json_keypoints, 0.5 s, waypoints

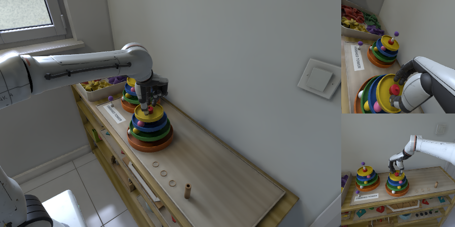R 569 180 175, 1 -1 -100, 77 64 0, 44, tips 21 34 176, 34 99 178, 9 99 178, -14 57 94, -31 56 85. Base. Camera 215 -412 663, 49 62 -61, 79 -61 2
{"arm": {"points": [567.3, 182.1, 294.7, 544.3, 160.1, 174.7, 593.5, 200.8, 174.8], "thumb": [20.9, 33.8, 176.4], "index": [34.0, 98.9, 178.0], "middle": [8.6, 98.9, 178.1], "ring": [-13.8, 56.9, 93.5], "little": [-30.7, 55.9, 84.6]}, "base": [0.0, 0.0, 0.000]}

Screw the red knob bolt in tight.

{"arm": {"points": [566.6, 179.3, 292.7, 560.7, 147.6, 172.8, 574.6, 210.1, 172.7], "thumb": [20.6, 33.5, 176.4], "middle": [9.1, 98.8, 178.1], "ring": [-13.9, 56.8, 93.0], "little": [-30.6, 56.0, 84.4]}, "base": [0.2, 0.1, 0.000]}
